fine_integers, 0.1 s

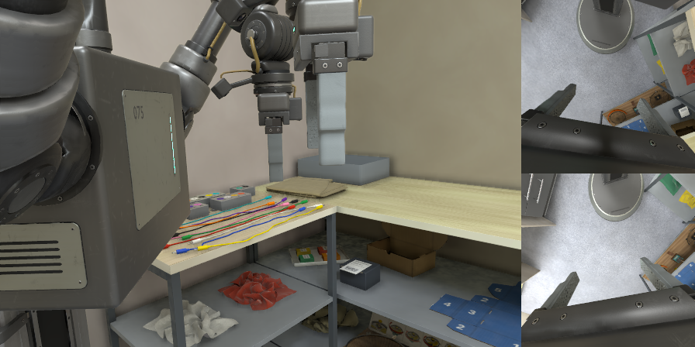R 350 -167 340, 0 0 -100, 0 100 0, 110. L 302 96 274, 0 0 -100, 0 100 0, 110. Base. Camera 306 -544 380, -5 98 -18, 100 4 -5
35016,-16685,33951,-6,-31414,-46,11000,30215,9566,27382,12,-31406,-2,11000,0,0,0

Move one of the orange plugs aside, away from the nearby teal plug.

34935,-16609,33994,-4,-31423,-30,11000,30167,9613,27404,10,-31413,12,11000,6355,281,978
